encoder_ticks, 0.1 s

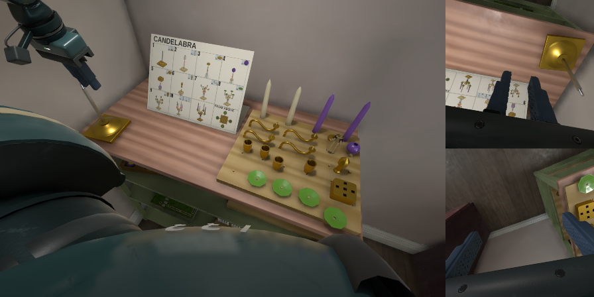R joints 122 70 -108 112 -76 98 -139, 394 -335 297, 0 0 -100, 0 100 0, 110. L joints 42 117 -45 106 107 -74 4, 310 559 278, 18 4 -98, -14 99 2, 24. Torso joints 485. Base. Head 31 50. Camera 96 40 549, 56 33 -76, 51 -86 0
3436,2848,822,3320,1188,3160,464,110,2522,3380,1534,3252,3270,1207,2097,24,485,0,0,2048,2398,2611

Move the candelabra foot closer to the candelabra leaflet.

3436,2848,821,3320,1188,3160,464,110,2540,3364,1477,3159,3265,1258,2028,24,485,0,0,2048,2398,2611
